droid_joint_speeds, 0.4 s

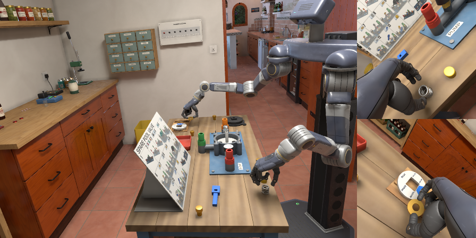R joints 76 57 -66 69 55 -61 -2, 525 -526 50, 0 6 -100, 97 -24 -2, 19, tips 18 23 107, 17 69 108, 6 45 63, -10 41 56, -22 42 51. L joints 53 19 -29 103 40 -94 -46, 448 285 44, 1 0 -100, -82 57 -1, 38, tips 15 -21 124, 24 -73 126, 6 -73 126, -10 -40 66, -22 -39 59. Torso joints 566. Base. Camera 923 1073 659, -18 -92 -34, -97 23 -10

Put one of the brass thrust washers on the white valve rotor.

[0.03, -0.02, -0.08, 0.57, 0.34, -0.43, -0.28, 0.97, 0.000, 0.000, 0.000, 0.000, 0.000, 0.000, 0.000, 0.000, 0.000, 0.000, 0.004, -0.001, 0.000, 0.000, 0.000, 0.00, 0.00, 0.00, 0.00, 0.00, 0.00, 0.00, 0.61, 0.000, 0.000, 0.000, 0.000, 0.000, 0.000, 0.000, 0.000, 0.000, 0.000, 0.000, 0.000, 0.000, 0.000, 0.000, 0.000, 0.000, 0.000, 0.000]
